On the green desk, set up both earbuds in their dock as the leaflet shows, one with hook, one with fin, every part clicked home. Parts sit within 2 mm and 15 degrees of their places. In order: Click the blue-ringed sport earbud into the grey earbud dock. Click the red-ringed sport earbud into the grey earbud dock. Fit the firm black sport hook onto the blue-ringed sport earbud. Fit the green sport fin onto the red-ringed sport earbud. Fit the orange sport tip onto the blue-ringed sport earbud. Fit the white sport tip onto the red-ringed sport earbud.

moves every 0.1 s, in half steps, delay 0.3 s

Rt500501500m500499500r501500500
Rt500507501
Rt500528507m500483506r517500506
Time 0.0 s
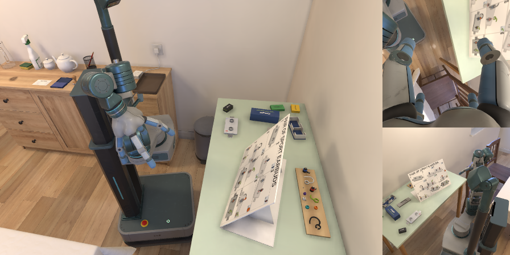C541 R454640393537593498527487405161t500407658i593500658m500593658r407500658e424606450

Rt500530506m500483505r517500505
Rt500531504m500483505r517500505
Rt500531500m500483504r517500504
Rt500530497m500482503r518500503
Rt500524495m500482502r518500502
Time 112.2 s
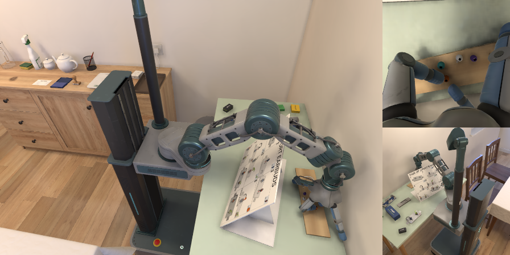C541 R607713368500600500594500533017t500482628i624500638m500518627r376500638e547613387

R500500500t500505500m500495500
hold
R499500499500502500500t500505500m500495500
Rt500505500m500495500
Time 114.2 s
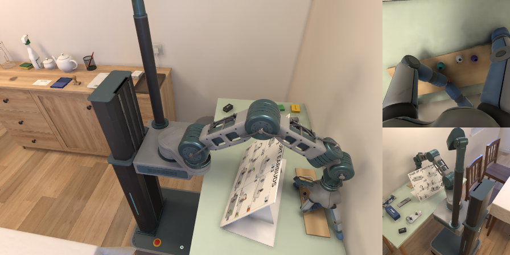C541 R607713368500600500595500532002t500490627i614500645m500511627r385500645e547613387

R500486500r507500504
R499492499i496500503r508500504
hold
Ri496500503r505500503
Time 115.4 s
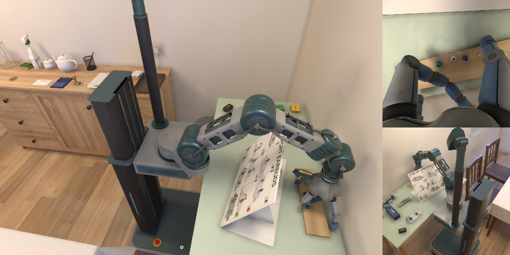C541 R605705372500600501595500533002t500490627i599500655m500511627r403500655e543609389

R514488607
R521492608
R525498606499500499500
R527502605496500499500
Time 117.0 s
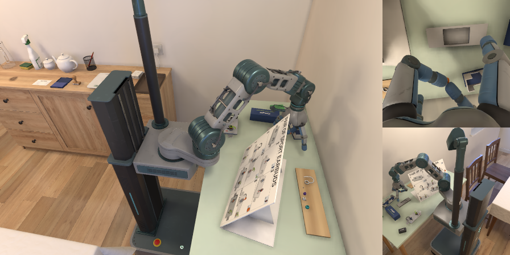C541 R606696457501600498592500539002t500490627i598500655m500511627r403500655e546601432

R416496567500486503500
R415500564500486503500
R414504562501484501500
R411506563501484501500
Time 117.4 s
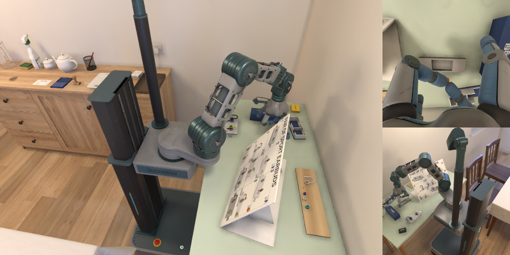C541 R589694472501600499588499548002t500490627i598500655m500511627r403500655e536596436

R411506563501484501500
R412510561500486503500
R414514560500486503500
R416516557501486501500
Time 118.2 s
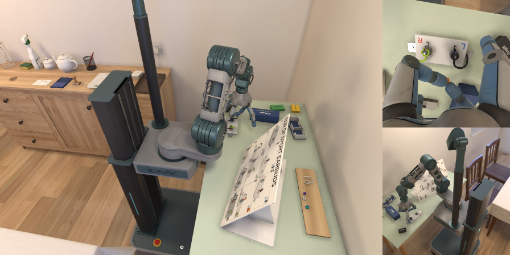C541 R553698497501600500575500566002t500490627i598500655m500511627r403500655e523592445

R496518502
hold
R501500499
hold
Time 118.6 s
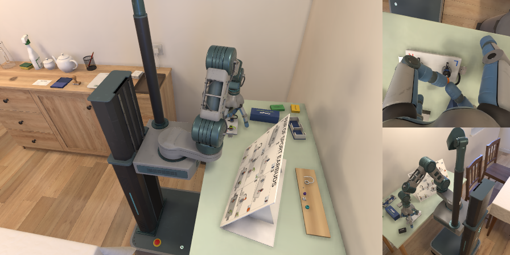C541 R546704502500600500573500568002t500490627i598500655m500511627r403500655e522594450

hold
R500504500
R499510499
R497512500
R499510501
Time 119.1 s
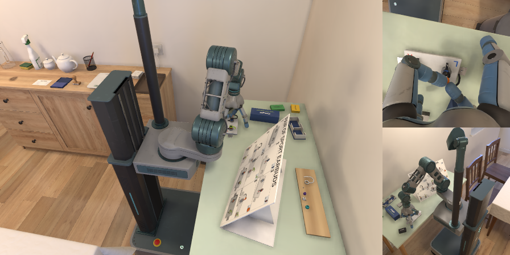C541 R547704502500600500573500568003t500490627i598500655m500511627r403500655e523594451

R499506499
R500504497
R501504499
hold
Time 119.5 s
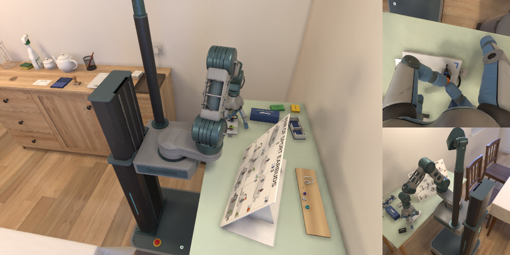C541 R546706502500600500573500568003t500489627i598500655m500511627r403500655e523594452

R501506499
hold
hold
R500504500
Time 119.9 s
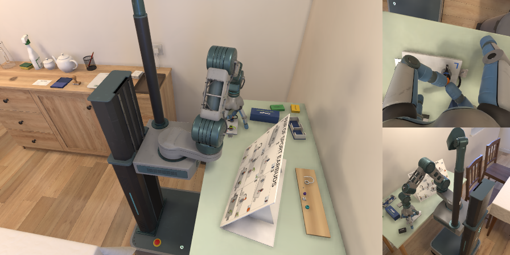C541 R546706502500600500573500568003t500489627i598500655m500512627r403500655e523595452

hold
hold
R501508499
R501512499
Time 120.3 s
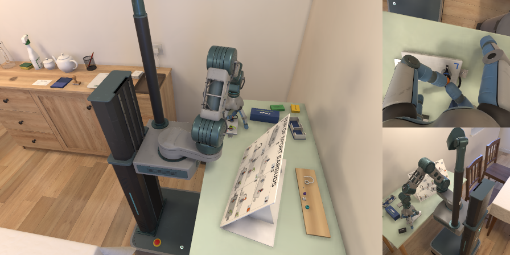C541 R546707502500600500573500568004t500489627i598500655m500512627r403500655e523595452

R500514500
R500512500
hold
hold
hold
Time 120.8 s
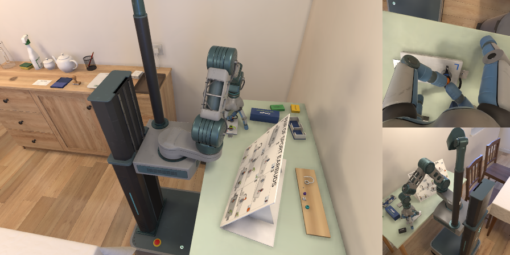C541 R546708502500600500573500568004t500489627i598500655m500512626r403500655e523595452

R501502499
R501494499
R501490499
R500486500
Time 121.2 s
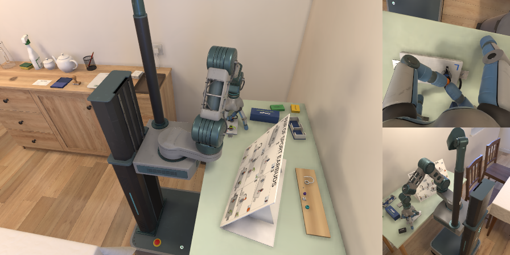C541 R546708502500600500573500568004t500489627i598500655m500512626r403500655e524595453

hold
Rt500502499i499500501m500497498
hold
hold
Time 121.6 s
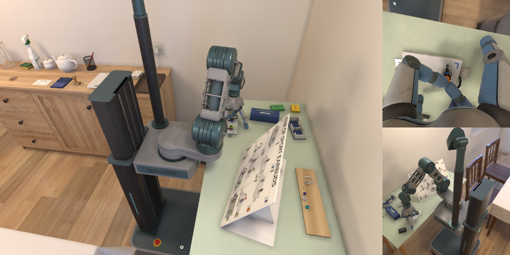C541 R547706502500600500573500568000t500491626i598500655m500509626r403500655e523595452

Rt500499500i502500499m500499500r497500499
Rt500495501i513500493m500504501r487500493
Rt500491501i519500488m500509502r483500491
Rt500490501i518500489m500511502r480500487
Ri514500490r484500488
Ri511500491r491500492
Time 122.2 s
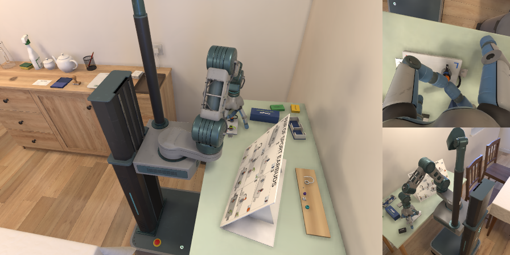C541 R546706502500600500573500568000t500490626i601500655m500509625r399500654e523594452

Rr494500495
hold
hold
hold
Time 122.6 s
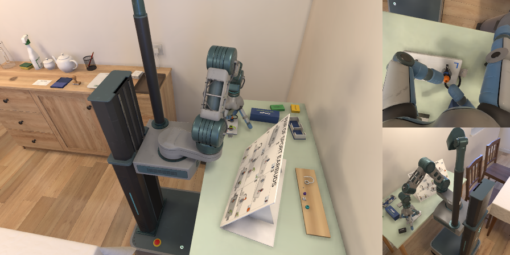C541 R546706502500600500573500568020t500481627i620500642m500519627r379500641e523594452

R501482499
R504464496
R518460486500502500500
R537470474500506500500
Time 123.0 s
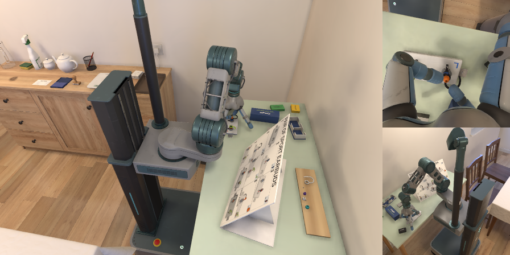C541 R546706502500600500573500568020t500480627i624500638m500519627r376500638e523594452

R561480456500510500500
R581488441499514499500
R587494433497514500500
R590498433497514500500
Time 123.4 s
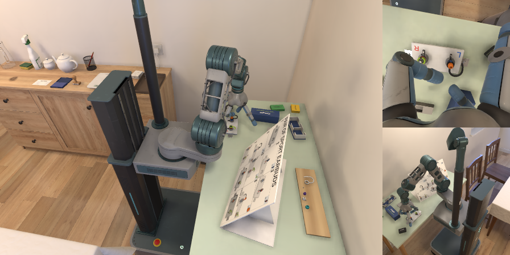C541 R552698498500600500575500566020t500480627i624500638m500519627r376500638e522592447

R591502432499516499500
R590504430497516497500
R587508430497514497500
R587510430499514499500
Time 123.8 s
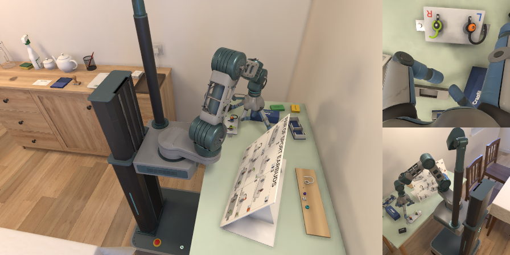C541 R570697484500600499582501558020t500480627i624500638m500519627r376500638e528593441

R587514428500514497500
R585516426500514497500
R581518425501514499500e545534471
R577520421501512499500e544536467
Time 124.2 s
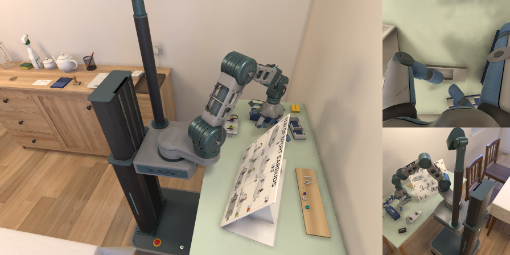C541 R589699470500600498587501549020t500480627i624500638m500519627r376500638e536596437

R566518409503512500500e541528461
R556514405504510501500
R539506398507508501500
R520498389507506501500
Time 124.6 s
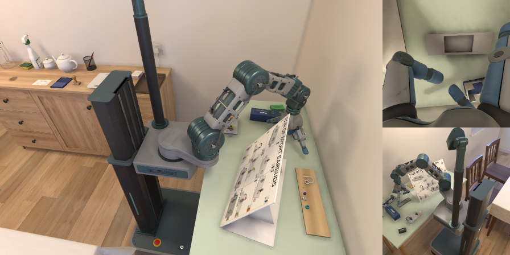C541 R606703453500600499591501541020t500480627i624500638m500519627r376500638e546603432

R503488387509504502500
R490484389509502502500
R479482389507502501500
R472482391506504503500
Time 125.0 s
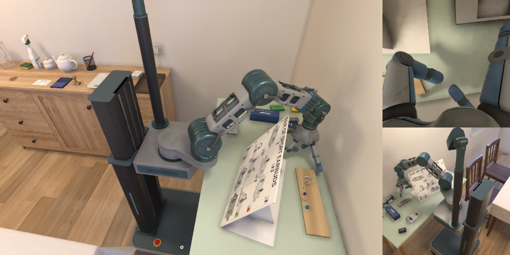C541 R613704431498600503593500536020t500480627i624500638m500519627r376500638e551606420

R469484391503508503500
R468490393500510500500
R466498394494514497500
R468506398489518498500e470498462
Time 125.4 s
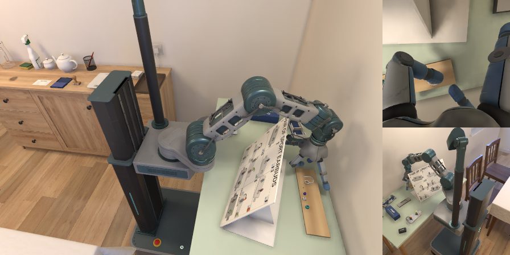C541 R608700408497600509594500534020t500480627i624500638m500519627r376500638e546604406

R474518412486520498500
R481526429484520497500
R489532455489514498500
R496530478492508500500
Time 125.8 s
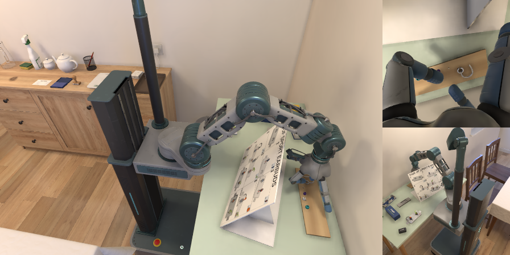C541 R602700386499600504597500523020t500480627i624500638m500519627r376500638e540603396

R500518492
hold
R499500501
hold
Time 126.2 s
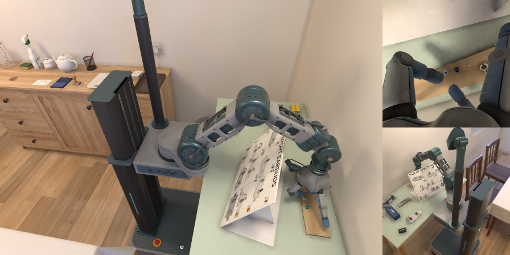C541 R600706377500600497599500514020t500480627i624500638m500519627r376500638e539604393

hold
R499512501
R496522502
R496528502
R497526500500502497500
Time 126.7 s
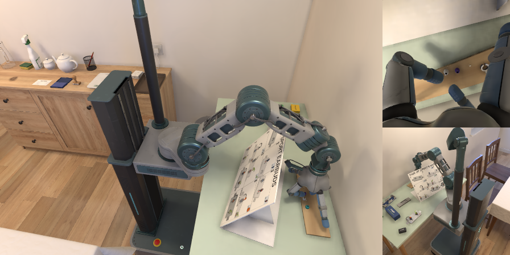C541 R600706377500600497599500514020t500480627i624500638m500519627r376500638e539604394

R500524500
R500520500500500500500
R500512500
Rr499500499
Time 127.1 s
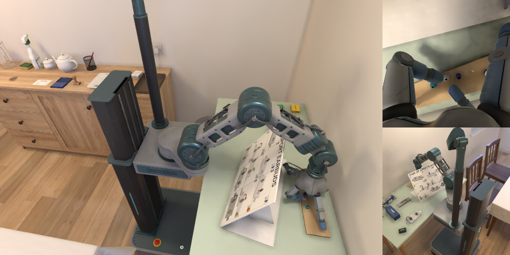C541 R599712378501600497599500514020t500480627i624500638m500519627r376500638e541606393

R500504500i499500501r499500499
hold
hold
Rt500505500m500495500r502500502
hold
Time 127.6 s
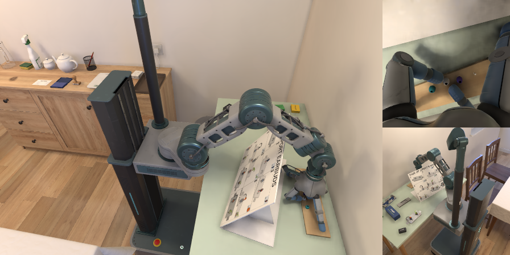C541 R599714378501600497599500514020t500480627i625500637m500519627r374500637e542607393

Rt500505500m500495500
Rt500505500m500495500
Rt500505500m500495500
Rt500505500m500495500
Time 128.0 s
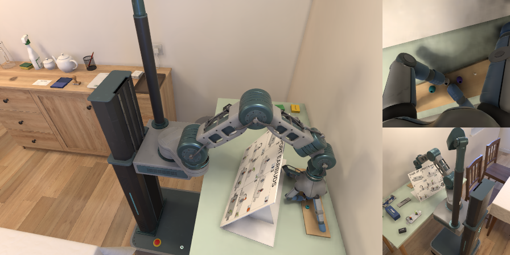C541 R599714377501600497599500514012t500484627i625500637m500516627r374500637e542607393

Rt500501500m500499500
Rt500500499i498500502m500498498r502500502
Rt500501498i495500505m500497497r505500505
Ri493500507r507500507
Rt500502499
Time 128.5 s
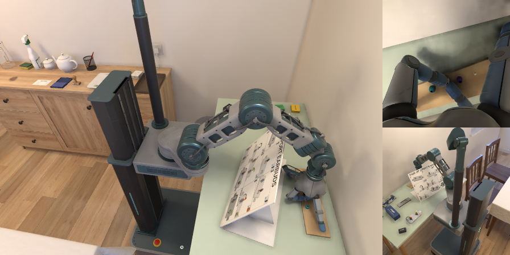C541 R599714377501600497599500514004t500489628i625500637m500512628r375500637e542607393

Rt500503498i493500507m500497497r507500507
Ri492500506r508500506
Ri492500506r508500506
Ri493500506m500496497r507500506
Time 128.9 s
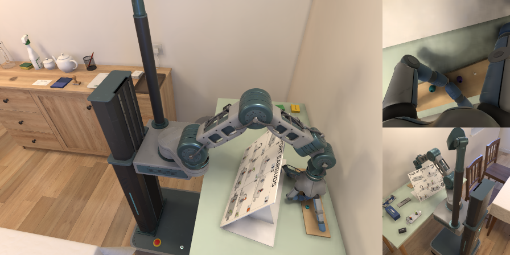C541 R599714377501600497599500514003t500489627i624500638m500511627r376500638e542607393

R500504500
R500500500
R500492500
R500486500
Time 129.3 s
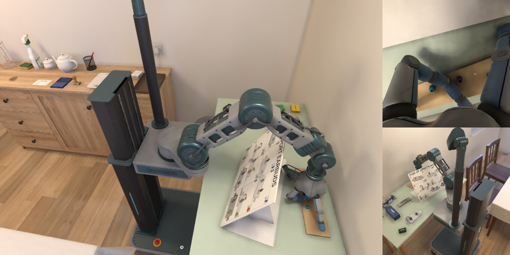C541 R599714377501600497599500514003t500490627i623500639m500511627r377500639e542607393

R500480500i493500505r507500505
R500478500i493500505r507500505
R500482500i493500505r507500505
R500490500i493500505r507500505
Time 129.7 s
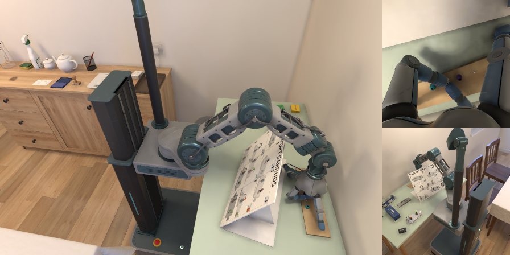C541 R599712377501600497599500514002t500490627i618500643m500511627r382500643e541606393

Ri493500505r507500505
Ri493500504r507500504
Ri494500503r505500503
hold
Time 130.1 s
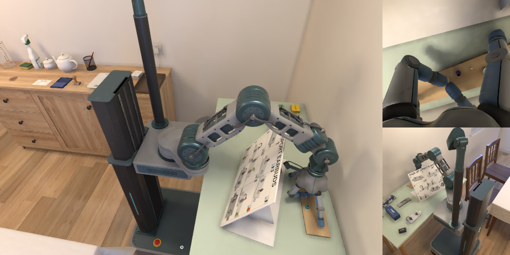C541 R599708377501600497599500514002t500490627i611500649m500511627r390500649e540604394

R503490506500498500500i495500502r504500502
R506474514500494500500i494500503
R513460533500490500500
R523454558501484501500r503500501
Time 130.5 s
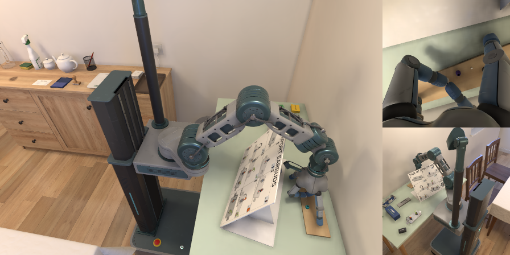C541 R599708377501600497599500514002t500490627i603500653m500511627r396500653e540604394

R530462581501482501500
R533474595503482500500
R532486602503486500500r502500501
R531494603503490503500
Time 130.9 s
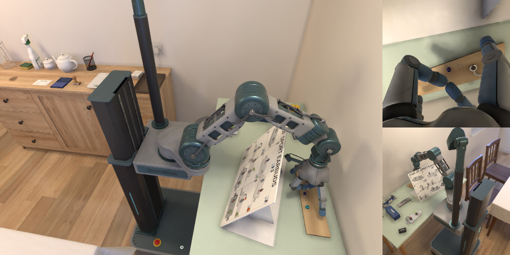C541 R602701384501600497598500521002t500490627i597500656m500511627r400500655e539602397

R529500605501494501500
R529504605503496500500e525512547
R525504606e525516547
R522504606
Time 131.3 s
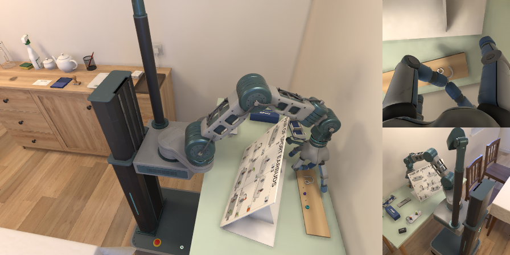C541 R608697405500600499595500531002t500490627i597500656m500511627r402500656e543601407

R517502607501498501500
R507498609
R490494604501496499500
R471492601501494499500
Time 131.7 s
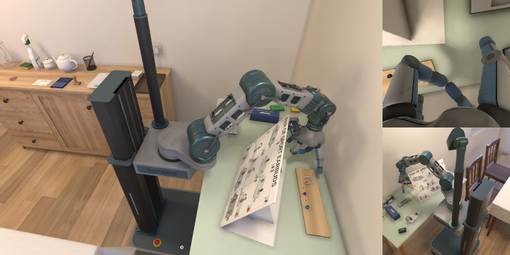C541 R614698427500600500595500532002t500490627i597500656m500511627r403500656e548604418

R449490592500492500500
R435488581500492500500
R420488571500492500500
R412488561501492501500
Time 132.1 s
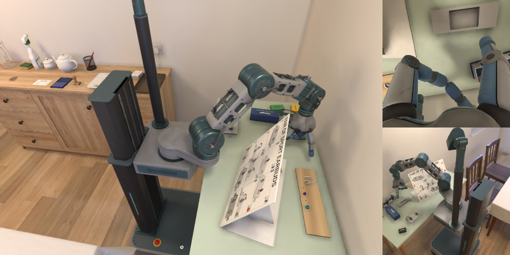C541 R612697449500600500594500535002t500490627i597500656m500511627r403500656e549603429

R408492554501492501500
R405494549501490501500
R402496546500490500500
R400496542499490501500
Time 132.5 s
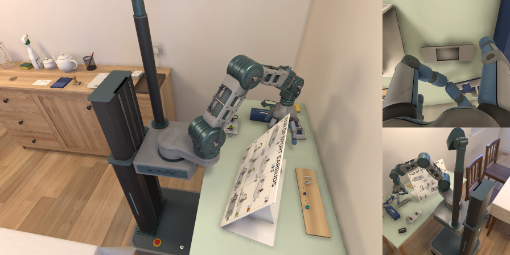C541 R596695465501600500591499540002t500490627i597500656m500511627r403500656e539597434

R399500541500492503500
R399502538500492503500
R398506535501492501500
R398510532501492501500
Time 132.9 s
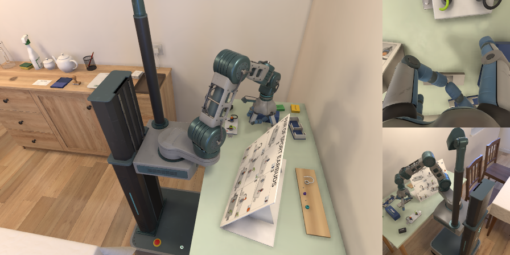C541 R576694475501600500588499547002t500490627i597500656m500511627r403500656e528592435

R409518529500492503500
R429530522499494501500e488504511
R453538514499496501500e494510516
R476536505
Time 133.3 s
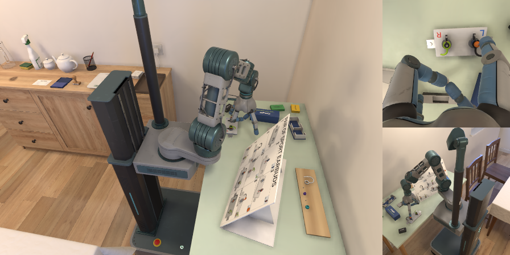C541 R554695482501600500586499551002t500490627i597500656m500511627r403500656e519589434

R492526503
hold
hold
hold
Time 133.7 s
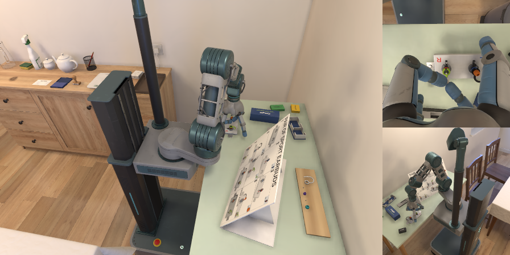C541 R543702485501600500584500554002t500490627i597500656m500511627r403500656e517590437

R500500500
hold
R499504499
R500510497
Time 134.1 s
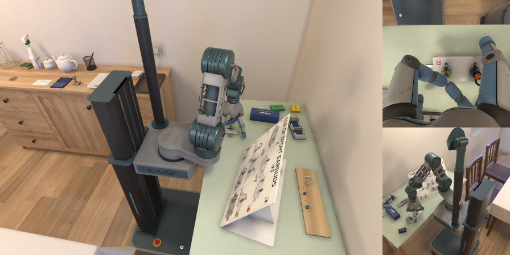C541 R543704485500600500584500554003t500489627i597500656m500511627r403500656e518590438

R500512500
R500510500
R499506499
R500504497
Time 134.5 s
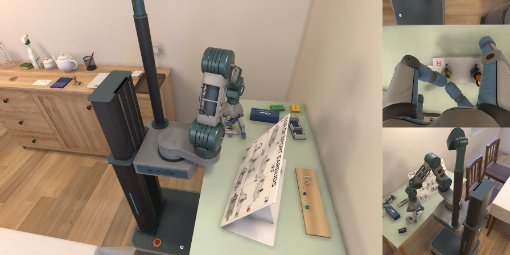C541 R543705485500600500584500554003t500489627i597500656m500511628r403500656e518590439

R501504499501500501500
R503504500
R501504499
R500504500
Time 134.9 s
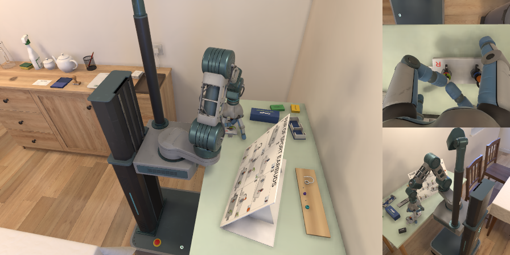C541 R543706485500600500584500554003t500489627i597500656m500511627r403500656e518591439

R500504500
hold
hold
R500508500
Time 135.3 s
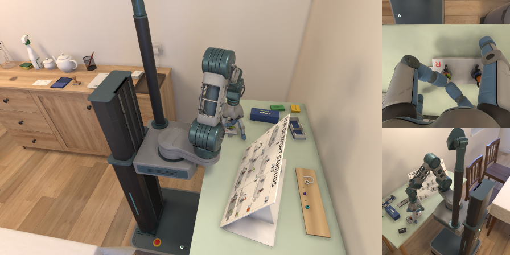C541 R543706485500600501584500554003t500489627i597500656m500511627r403500656e519591439

R500512500
R500514500
R501512499
hold
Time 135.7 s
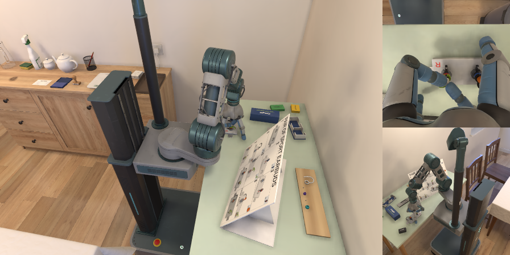C541 R543707485500600501584500554004t500489627i597500656m500511627r403500656e519591439

hold
R501500499
R501494499
R501490499
R500486500
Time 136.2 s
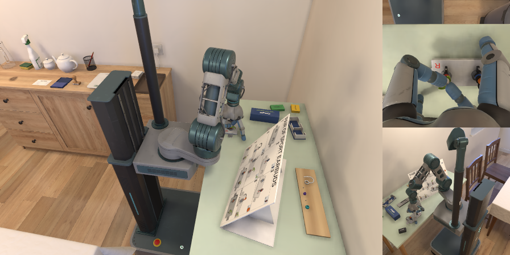C541 R543708485500600501584500554004t500489627i597500656m500511627r403500656e519591440

R500488500
hold
Rt500501500m500498499
hold
